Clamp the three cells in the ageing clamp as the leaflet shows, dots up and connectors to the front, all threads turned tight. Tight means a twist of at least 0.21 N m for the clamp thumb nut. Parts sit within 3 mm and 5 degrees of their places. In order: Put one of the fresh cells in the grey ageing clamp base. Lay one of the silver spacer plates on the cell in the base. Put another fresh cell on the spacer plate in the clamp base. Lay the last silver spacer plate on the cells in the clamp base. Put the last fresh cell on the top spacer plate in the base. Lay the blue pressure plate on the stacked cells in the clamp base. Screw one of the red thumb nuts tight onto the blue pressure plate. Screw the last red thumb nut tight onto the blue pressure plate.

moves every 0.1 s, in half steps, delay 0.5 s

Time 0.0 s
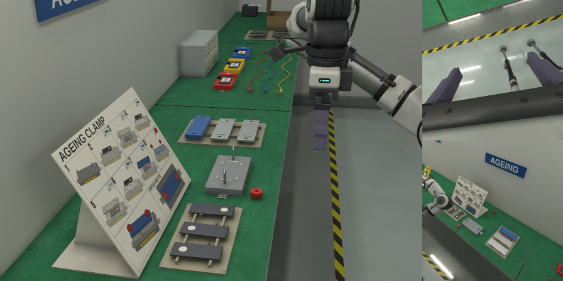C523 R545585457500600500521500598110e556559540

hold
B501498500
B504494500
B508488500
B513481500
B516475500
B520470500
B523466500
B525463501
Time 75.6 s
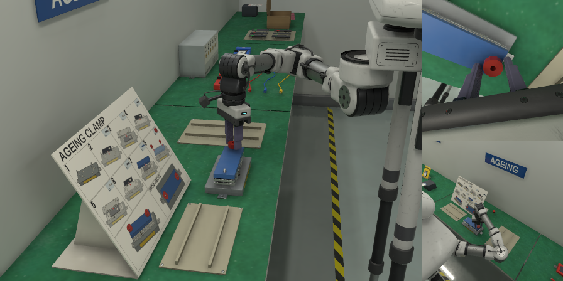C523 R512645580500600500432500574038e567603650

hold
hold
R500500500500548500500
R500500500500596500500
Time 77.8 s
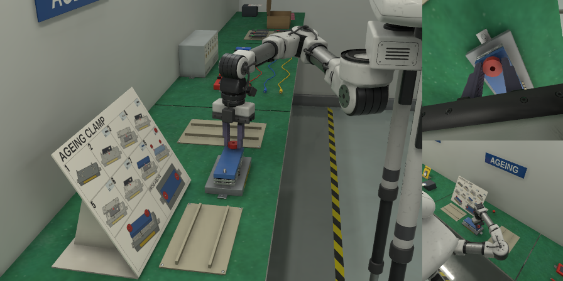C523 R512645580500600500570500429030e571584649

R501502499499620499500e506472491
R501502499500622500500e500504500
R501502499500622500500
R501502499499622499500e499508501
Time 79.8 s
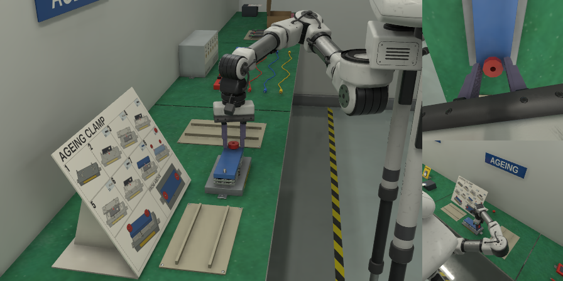C523 R512646580500600500404500474038e572578648

R500500500501382501500
R500500500500382500500
R499500501500384500500
R499500501500384500500e494530503
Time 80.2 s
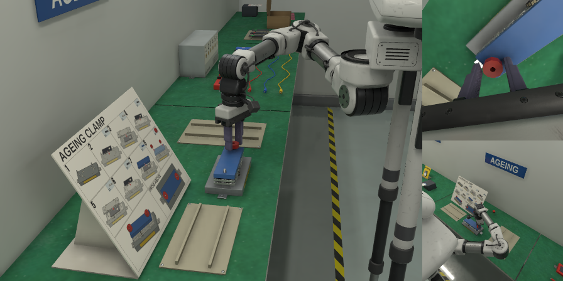C523 R512646580500600500456500410038e571585649

R500500500500382500500
R500500500500382500500
R500500500500384500500
R500500500500384500500
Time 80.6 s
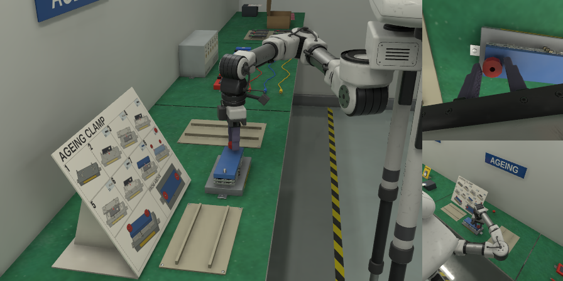C523 R512646580500600500546500411038e570590650

R500500500499382501500
R500500500499382501500
R500500500500384500500
R500500500500384500500e497492497
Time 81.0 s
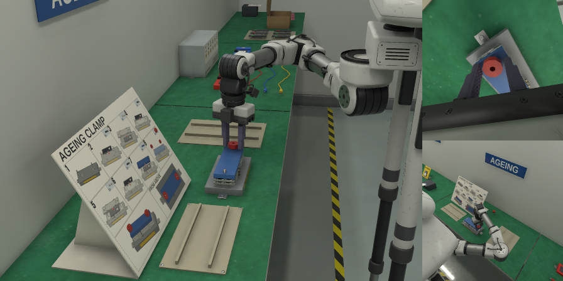C523 R512646580500600500597500475038e569595650

R500500500500382500500e503482500
R500500500501382501500
R500500500500382500500
R500498500500390500481
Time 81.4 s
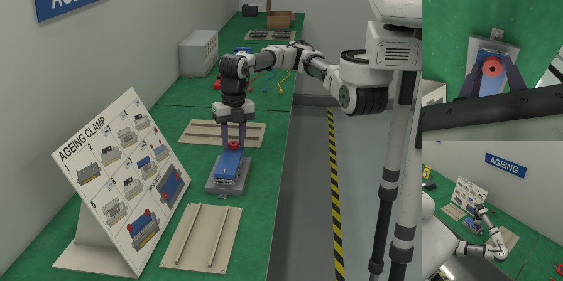C523 R512646580500600500589500546038e568600650

R500500500500430500500
hold
R500500500500496500500
hold
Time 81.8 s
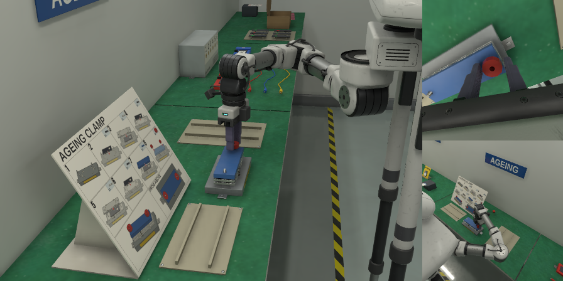C523 R512646580500600500525500597038e568599650

hold
hold
hold
R500500500500548500500
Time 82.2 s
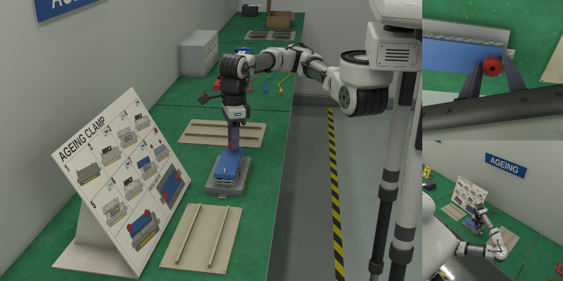C523 R512646580500600500483500599030e568601650

R500500500500596500500
R500500500500620500500
R500500500500620500500
R500500500500622500500e504484501
R500500500500622500500
R501500499499622499500
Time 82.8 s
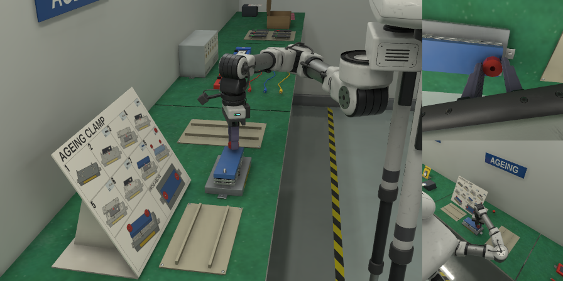C523 R512646580500600500505500600030e568599650

R501500499499620499500
R501500499499620499500
R501502499499622499500
R501502499499622499500
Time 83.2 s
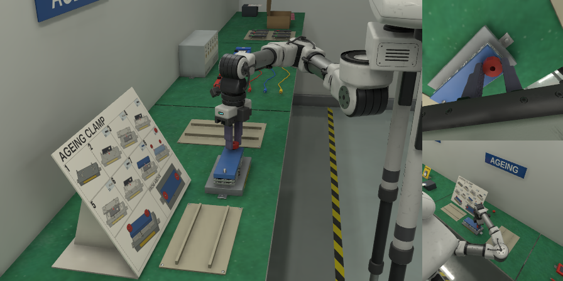C523 R512646580500600500585500552030e569595650

R501502499499622499500
R501502499499622499500e504476496
R501502499499620499500
R501502499499620499500
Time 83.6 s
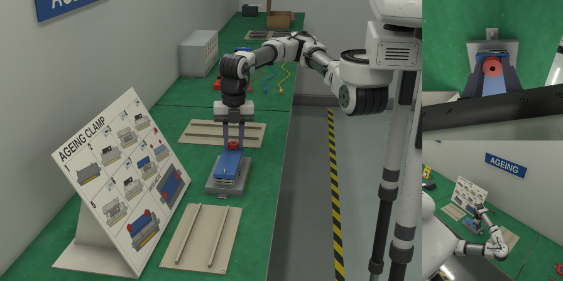C523 R512646580500600500598501479030e570589650

R501502499499622499500
R501502499499622499500
R501502499499622499500e504472493
R501502499499620499500
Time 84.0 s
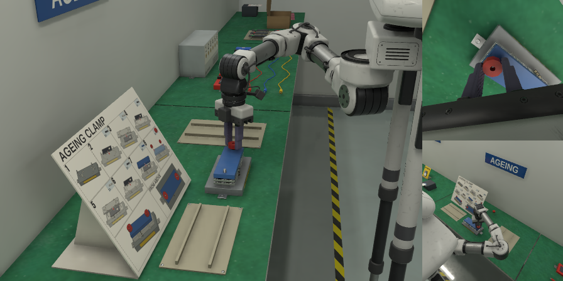C523 R512646580499600501547501412030e571582649

R501502499499620499500e500506503
R501502499499622499500
R501502499499614499500e503490497
R501502499500574500500
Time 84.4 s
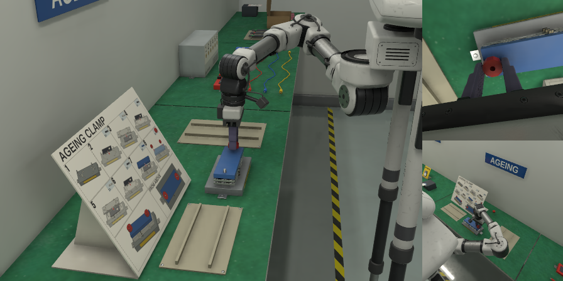C523 R512646580500600501454500411030e572575647

hold
hold
hold
R500500500500500500500
